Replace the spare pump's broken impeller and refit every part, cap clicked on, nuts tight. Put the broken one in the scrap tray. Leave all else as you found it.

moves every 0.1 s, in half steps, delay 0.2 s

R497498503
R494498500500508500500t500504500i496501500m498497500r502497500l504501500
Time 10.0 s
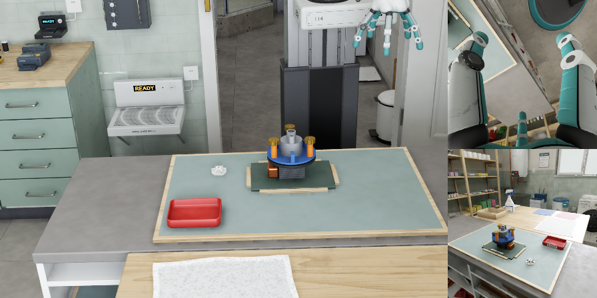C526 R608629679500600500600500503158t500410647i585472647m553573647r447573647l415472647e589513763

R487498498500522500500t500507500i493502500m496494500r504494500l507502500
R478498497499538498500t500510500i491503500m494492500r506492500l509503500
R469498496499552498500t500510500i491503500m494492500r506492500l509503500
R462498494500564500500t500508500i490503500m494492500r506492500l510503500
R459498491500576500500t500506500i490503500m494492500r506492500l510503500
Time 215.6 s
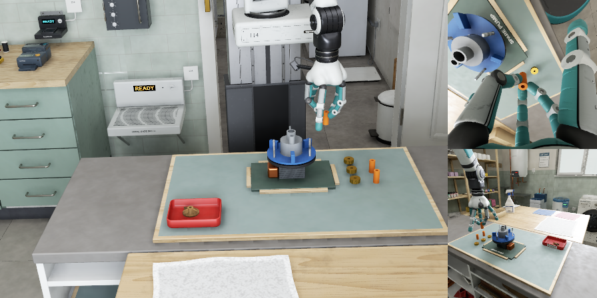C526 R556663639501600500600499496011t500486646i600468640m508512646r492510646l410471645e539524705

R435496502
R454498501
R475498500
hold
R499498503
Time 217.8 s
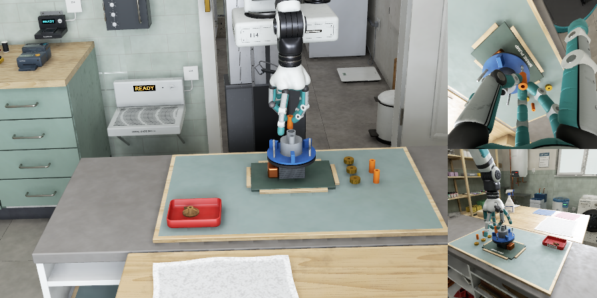C526 R534665638500600500600500496011t500486646i600467640m508512646r492510646l411471645e530524703

R497528503
R498538501
R498538501
R499530503
R499522503
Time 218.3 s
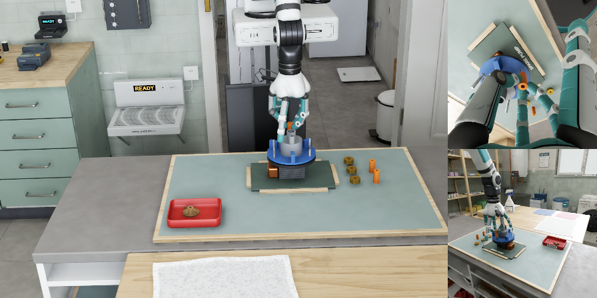C526 R534672638500600500600500496011t500486646i600467640m508512646r492510646l411471645e531527700

R499514503
R499510503
R498504501
hold
hold
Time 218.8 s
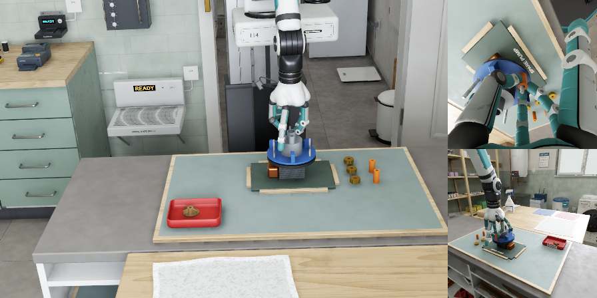C526 R534677638500600500600500496011t500486646i600467640m508511646r493510646l411471645e531530696

Rt500505498i499500500m497495498r504496497
Rt500502499i499500500m499498499r501499499
Rt500499500i501500500m500501500r500501500
Ri501500500r499501500
Rm500501500
Rt500499500m501501500r499501500
Rt500497500m502503500r498503500
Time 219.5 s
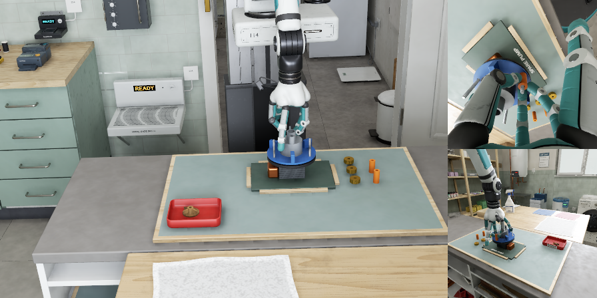C526 R534677638500600500600500496014t500485646i600467640m509512646r492511646l411471645e531530696

Rt500494500i504499497m503504500r496505500l492498496
Ri508497493l487496492
Rt500498500i507498495l487496492
Ri506498495l487496491
Ri504499497l490497493
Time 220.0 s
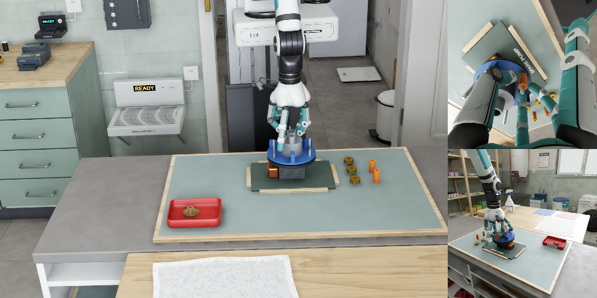C526 R534677638500600500600500496023t500479646i602467639m511516646r489515646l404469642e531530696

Ri506498495l492497494
Ri506498494l495498495
R499496503
R499484503i504499497l499500499
R499468503
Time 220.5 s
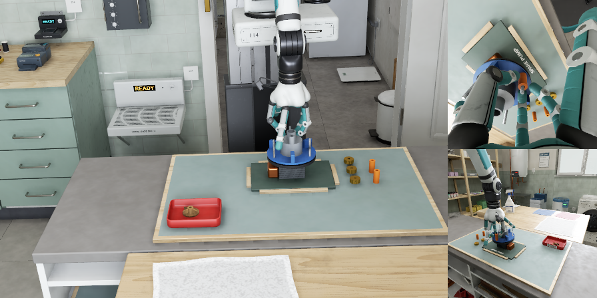C526 R534677638500600500600500496025t500479646i610464632m512517647r488517646l388464630e531530696

R499450503l498499498
R503440501500496500500l496499496
R520444497500488500500
R545456490500480500500
R577470484500472500500
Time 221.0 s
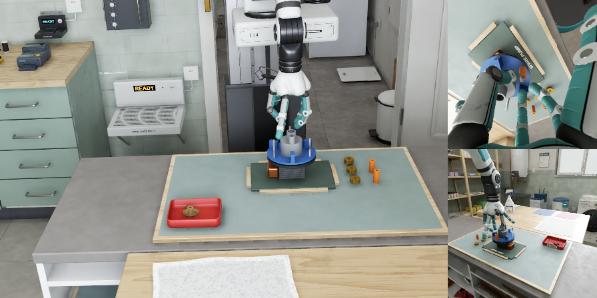C526 R535667638500600500600500497025t500479646i613463629m512517647r488517646l390464632e531525702

R600484477502466499500
R612498475502464499500
R616510474499462498500
R615522477499462498500
R611538478499462498500
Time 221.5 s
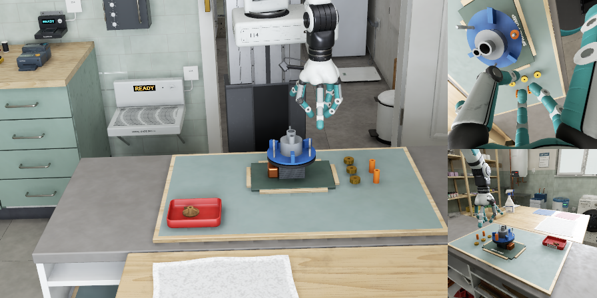C526 R556661633499600500597501522025t500479646i613463629m512517647r488517646l390464632e540526703

R596560479499462498500
R581578482499462498500
R553584488499466498500
R530582494499472498500
R510564499497480499500
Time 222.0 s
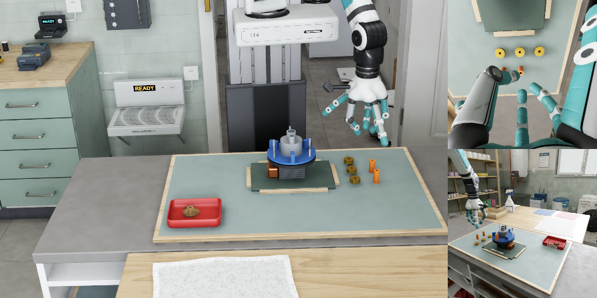C526 R582672627499600501585500552025t500479646i613463629m512517647r488517646l390464632e555539693

R503544501497486499500
R499520503499492498500
hold
hold
hold
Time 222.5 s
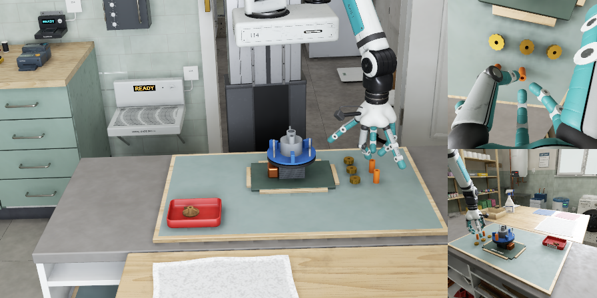C526 R589689626500600500572500569025t500479646i613463629m512517647r488517646l390464632e560549686

R498516501
R498532501
R498532501
R498520501
R497510503
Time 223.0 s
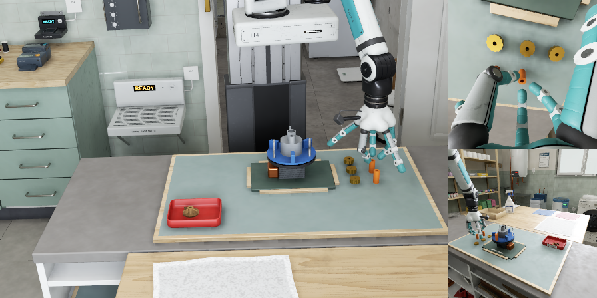C526 R588693626500600501572500569025t500479646i613463629m512517647r488517646l390464632e560552685

hold
hold
hold
Rt500503500m498497500r502498500l497499497
Rt500504500m497496500r503497500
Rt500504500m497496500r503496500
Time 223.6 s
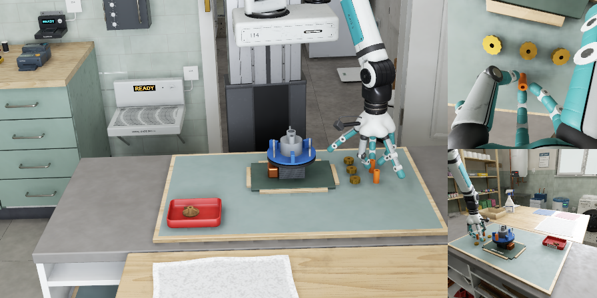C526 R588696626500600500572500569025t500479646i613463629m512517647r488517646l390464632e561554684

Rt500504500m497495500r503496500
Rt500504500m497495500r503496500l498499498
Rt500504500m497495500r503496500
Rt500499500m500500499
Rt500503498i499500501m497496497r502497498
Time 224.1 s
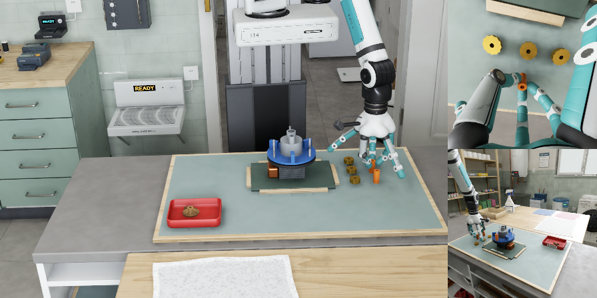C526 R588696626500600500572500569014t500485647i613463629m509512647r491512647l389464631e561554684

Rt500507495i495501504m496494495r503496496l501500501
Rt500508496i494502505m496495497l505502504
R499490503t500507497i494502505l507502506
R499476503t500506497i494502505l506502505
R496456501500496500500i494502505r502496498l506502505
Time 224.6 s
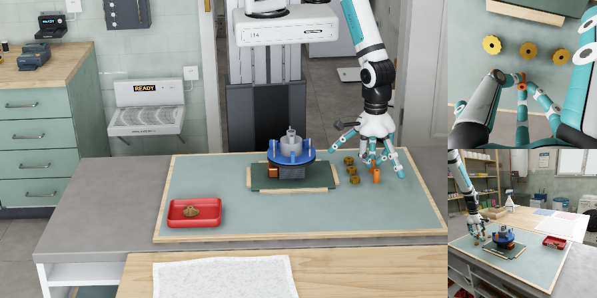C526 R588696626500600500572500569011t500485646i609464632m508511646r492511646l391464632e561554684

R492438501500494500500i494502504
R478420497500492500500i494502504
R458406496500488500500i494502504
R435406491500486500500i493502504m497494497
R412418486500486500500t500507496i493502504m497493496r503495497l501500501
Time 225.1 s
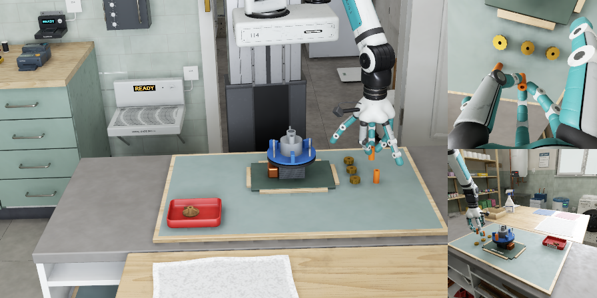C526 R587683625500600500570500572011t500486646i600467639m508511647r492511646l399467639e557545688

R397436483500486500500t500508496i493502504m496493496r504494497
R389454480500486500500i495502503
R390470483500488500500
R401482484501490502500t500507496i498501501r503495497
R421492487501490502500t500506497m497495497r502496497
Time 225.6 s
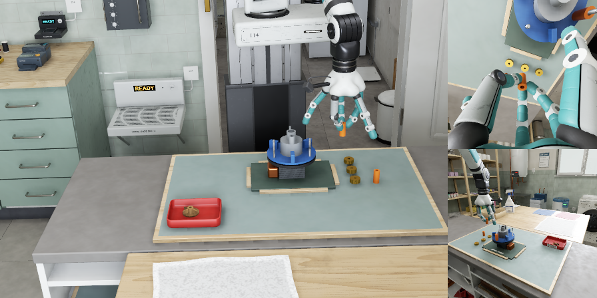C526 R564664621500600500560500580011t500486646i591470644m508511647r492511646l400467640e543533695

R444496492
R465498497500496500500i501500500r502496498
R483498500
hold
hold
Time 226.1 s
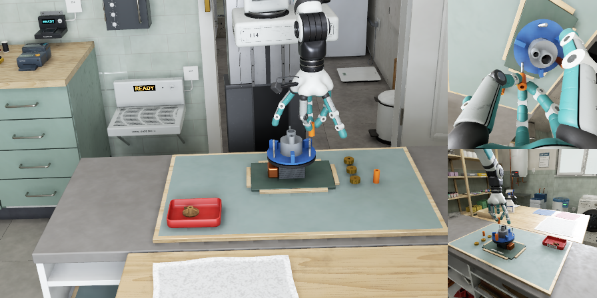C526 R545662618500600500554500584011t500486646i590471645m508511647r492511646l400467640e535532694

hold
R499502503
R499506504
R498510505
R497510503i501500499
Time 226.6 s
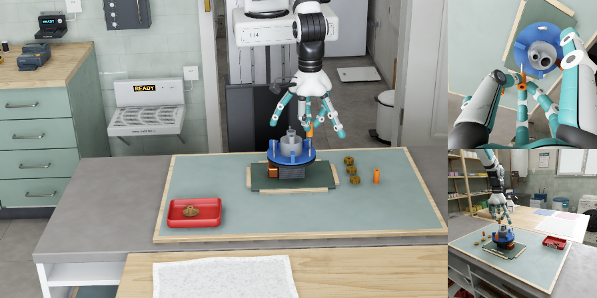C526 R545662618500600500554500584011t500486646i591471645m508511647r492511646l400467640e535532694

R498508501
R498506501
hold
hold
hold
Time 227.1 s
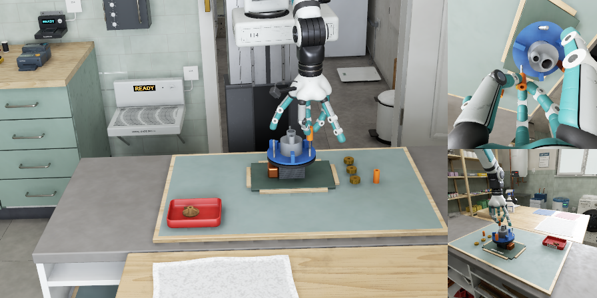C526 R545665618500600500554500584011t500486646i591471644m508511647r492511646l400467640e535533693

R499514503
R499530503
R498538501
R496536501
R497530503
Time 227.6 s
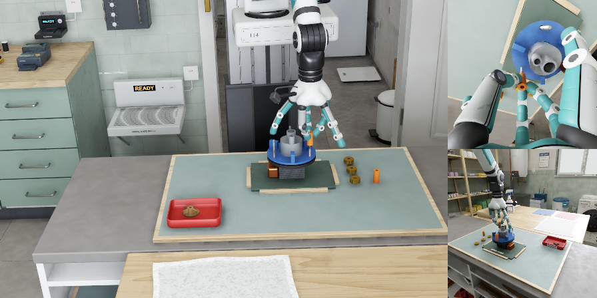C526 R545670618500600500554500584011t500486646i591471644m508511647r492511646l400467640e535535691

R497522503
R499514503
R499510503
R499506503
hold
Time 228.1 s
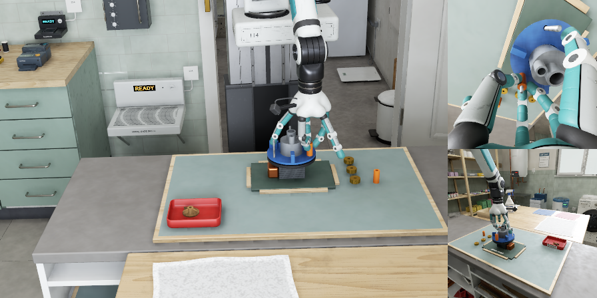C526 R545676618500600500554500584011t500486646i591471644m508511647r492511646l400467640e536539687

hold
Rt500503499m499497499r501498499
Rt500501500m500500501r500499500
Rt500499500m500501500r500501500
Rr499501500
Rt500499499m501501499
Rt500499500r499501500
Rt500495500i501500499m504504500r497504500l499500499
Rt500494500i511496493m504505500r497505500l493498495
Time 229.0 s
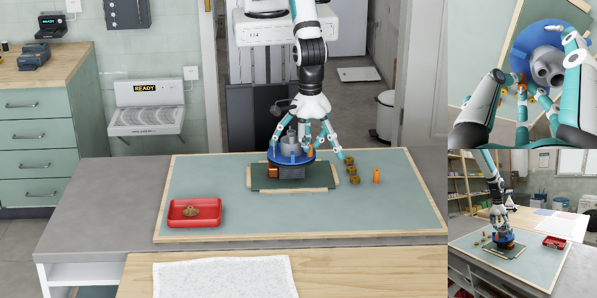C526 R545677618500600500554500584015t500484646i591471644m509512647r491512647l400467640e536539687

Rt500496500i515495490m503504500r497504500l492498494
Rt500499500i515495490l491497493
Ri511496492l494498494
Ri507497494l496499496
Ri504498496l496499496
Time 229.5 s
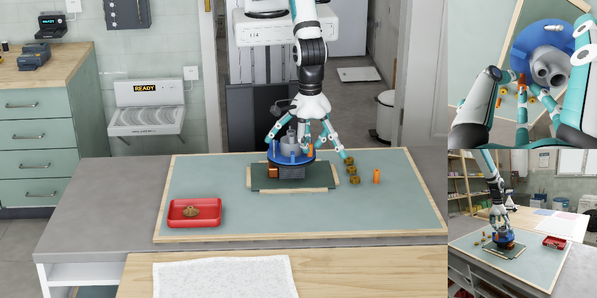C526 R545677618500600500554500584026t500479646i606466634m512517647r488517647l392465633e536539687

R499496503i503499498l496499496
R499488503l496499496
R496474501
R496460501
R499448503500502500500
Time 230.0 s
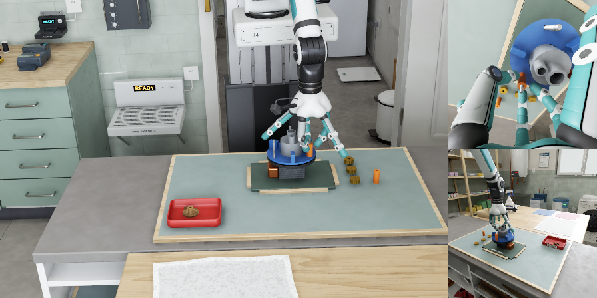C526 R545676618500600500554500584026t500479647i613463629m513517647r488517647l392465634e536539687

R511446500500510500500
R531456498500520500500l496498497
R559472492500534500500
R586486487500546500500l496499496
R605502484500556500500l497499497
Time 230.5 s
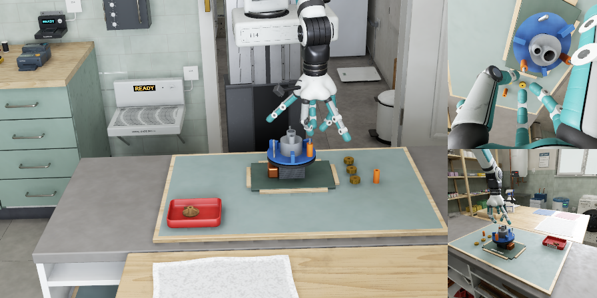C526 R550664618500600500562500578026t500479646i613463629m513517647r488517647l391465633e537533693

R616516485500562500500
R614536485500564500500
R601560486499564498500
R575580491499560498500
R547586494499554498500
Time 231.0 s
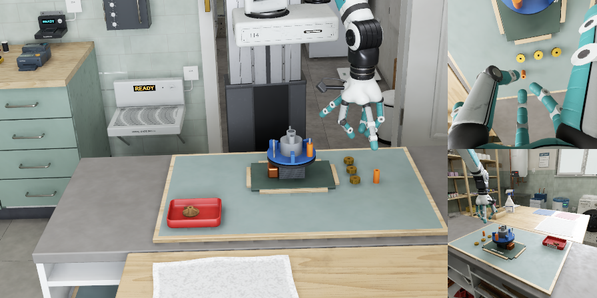C526 R578669613499600500594501535026t500479646i613463629m513517647r488517647l388463629e550541689

R523578498499544498500
R506558500497532499500
R501532502497518499500
R499512503
hold
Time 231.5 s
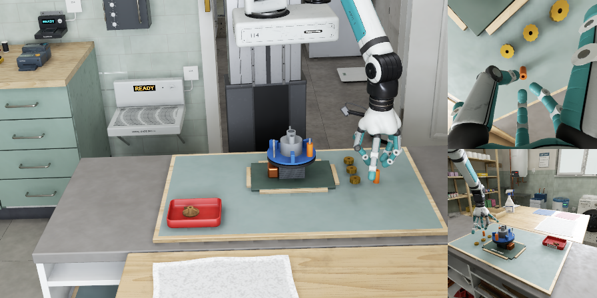C526 R588688611499600500600501495026t500479646i613463629m513517647r488517647l388463629e558556681

hold
hold
R497514503
R499530503
R499530503
R499520503
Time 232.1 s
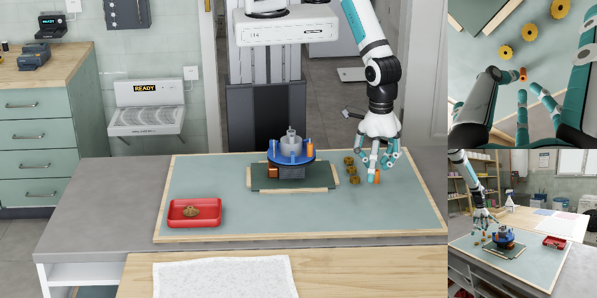C526 R588690612500600500600500494026t500479646i613463629m513517647r488517647l388463629e559558681

hold
hold
hold
hold
Rt500502500m499499500r501499500
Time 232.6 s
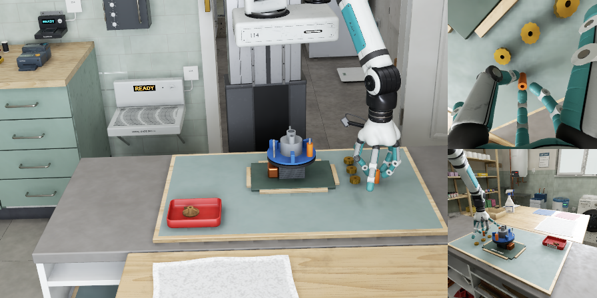C526 R588695612500600500600500494026t500479646i613463629m513517647r488517647l388463629e559561679

Rt500505500m497496500r503496500
hold
Rt500505500m497496500r503496500
Rt500505500m497496500r503496500
Rt500505500m497496500r503496500
Rt500500499
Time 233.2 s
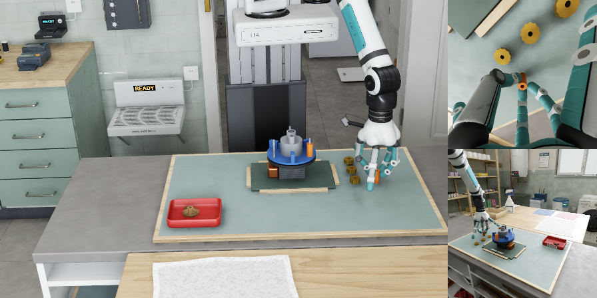C526 R588695612500600500600500494015t500485647i613463629m510513647r491513647l388463629e559561679

Rt500503498i499500501m498497498r502497498l501500501
Rt500507496i496501503m496495496r504495496l505502504
Rt500510495i494502505m495494495r505494495l506502505
R498496501i494502505l506502505
R498484501500502500500i494502505l506502505
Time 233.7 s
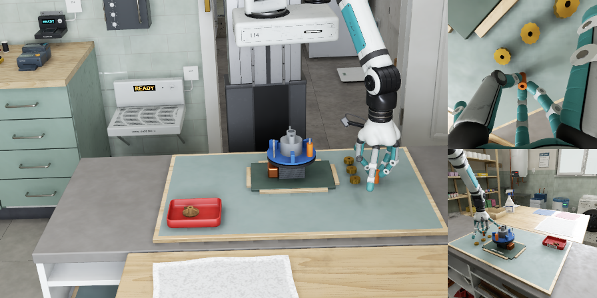C526 R588695612500600500600500494011t500486647i610464632m508511647r492511647l390464632e559561679

R497468503500506500500i494502505l506502505
R493448505500514500500i494502504m496494496l506502504
R488432502500522500500i494502504l506502504
R472414504500532500500i494502504l506502504
R455402505500538500500i493502504l507502504
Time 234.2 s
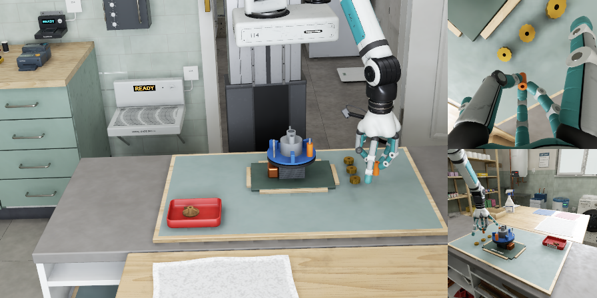C526 R587688612500600500599500487011t500486646i601467639m508511647r492511646l399467639e558557681

R431406509500542500500i494502504l507502504
R411420512500542500500
R395438514502542499500i497501502l504502502
R388454512502542499500i499500500l503501501
R382470514500544500500
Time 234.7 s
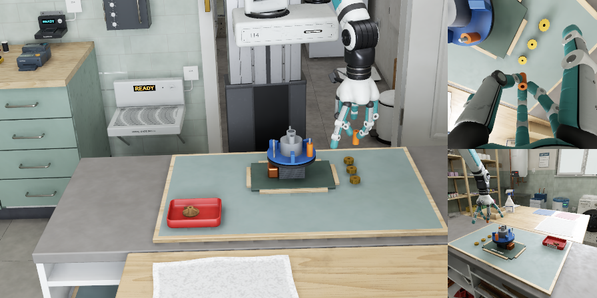C526 R574667613500600499590500456011t500486646i594469644m509511646r492511646l408470644e549540689

R380482515500544500500
R380490515501542502500i498501501
R382496514501540502500
R393500514501536502500
R409502513500532500500
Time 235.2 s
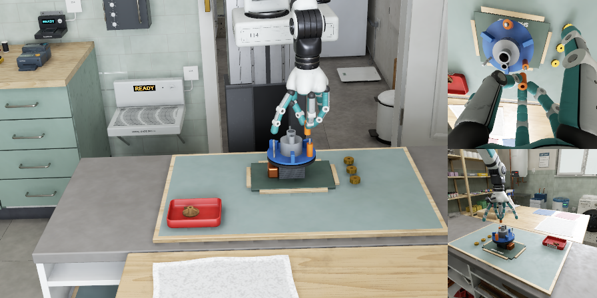C526 R540660617500600500563500422011t500486646i591470644m509511646r492511646l411471645e534531695

R436508510500524500500
R458510506501516502500
R480506503501508502500
hold
hold
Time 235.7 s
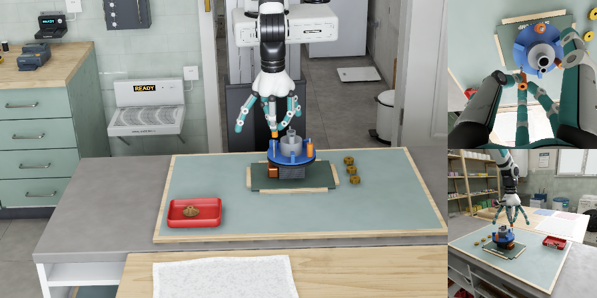C526 R522662619500600500544500410011t500486646i590471645m509511646r492511646l411471645e525531695

R499498503
hold
R496502501
R498506501
R499508503
R499508503
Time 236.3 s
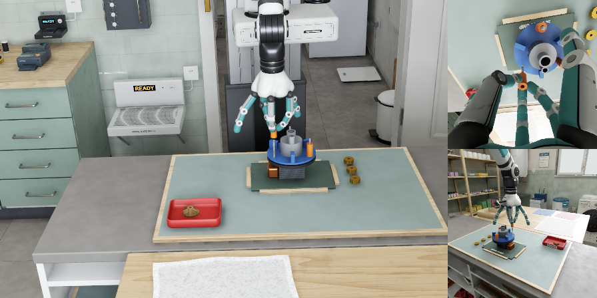C526 R521662619500600500543500410011t500486646i590471645m509511646r492511646l411471645e525531695

R499508503
R498508501
hold
hold
hold
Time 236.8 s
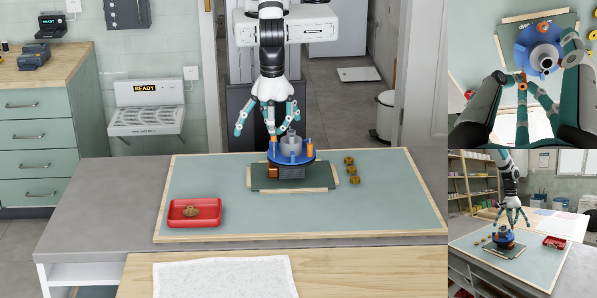C526 R521665619500600500543500410011t500486646i590471645m509511646r492511646l411471645e525532693

R499514504
R499530503
R499538503
R498536501
R499530503
